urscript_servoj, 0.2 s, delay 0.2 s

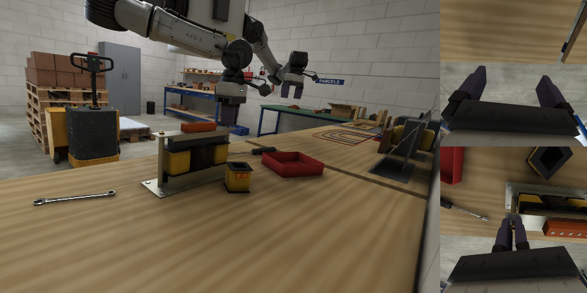R joints 67 42 -93 105 69 -77 -140, 473 -188 154, 0 0 -100, 43 -90 0, 9. L joints -25 58 13 144 60 -104 39, 249 373 228, 0 0 -100, 0 -100 0, 94. Torso joints 527. Base. Camera 962 -583 252, -77 58 -27, 58 81 10
servoj([1.1747, 0.7366, -1.6175, 1.8311, 1.1963, -1.3513, -2.4413]) # right
rq_move(231) # right
servoj([-0.4413, 1.0120, 0.2204, 2.5103, 1.0498, -1.8135, 0.6880]) # left
rq_move(0) # left
set_torso([0.527])
set_base([0.000, 0.000, 0.0000])

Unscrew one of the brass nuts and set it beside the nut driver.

servoj([1.1988, 0.7033, -1.6011, 1.8780, 1.2115, -1.4022, -2.3692]) # right
rq_move(255) # right
servoj([-0.4444, 1.0125, 0.2249, 2.5099, 1.0509, -1.8135, 0.6859]) # left
set_base([0.000, 0.000, 0.0003])
